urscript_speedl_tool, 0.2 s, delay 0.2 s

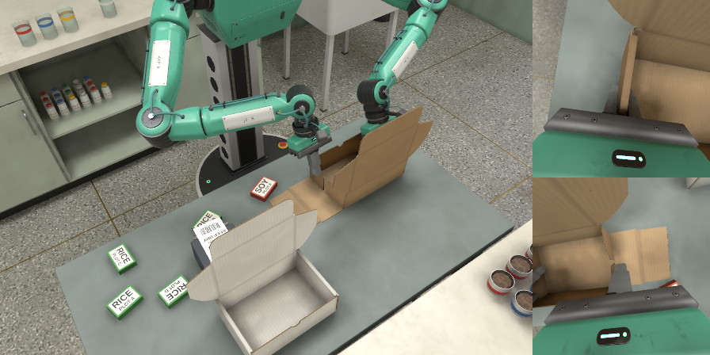R 96 941 874, 21 94 -27, -82 2 -57, 0. L 321 1030 1004, 24 89 -40, -84 -2 -54, 13. Base. Camera 1048, -3 74 67, 100 5 0

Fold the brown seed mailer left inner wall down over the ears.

speedl(in_tool([-0.003, 0.210, 0.076, -0.02, -0.48, 0.04]), a=5) # right
rq_move(255) # right
speedl(in_tool([0.035, 0.006, -0.056, 0.00, 0.00, 0.00]), a=5) # left
rq_move(225) # left
set_base([0.000, 0.000, 0.00])
